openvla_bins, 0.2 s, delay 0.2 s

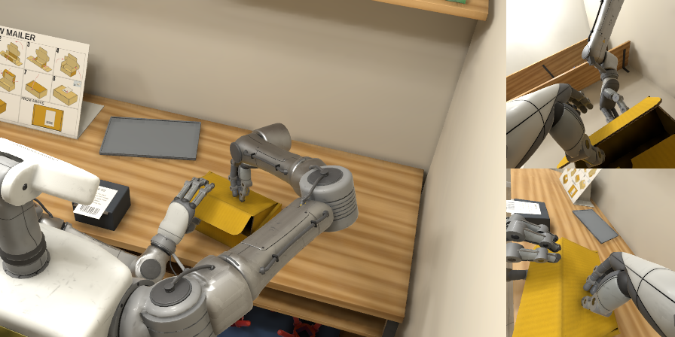R -35 67 1685, -9 88 46, -43 -45 78, 11, tips 16 37 134, 25 63 135, 7 65 135, -11 65 131. L -125 85 1639, 47 -36 81, -18 86 48, 80, tips 11 -3 133, 25 -99 136, 7 -99 136, -11 -99 131. Base. Camera 2111, 6 -74 -67

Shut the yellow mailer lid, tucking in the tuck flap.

128 129 129 128 128 128 31 128 128 128 128 128 128 128 128 128 128 128 128 127 129 128 128 128 128 193 128 128 128 128 128 128 128 128 128 128 128 128 128 128 128
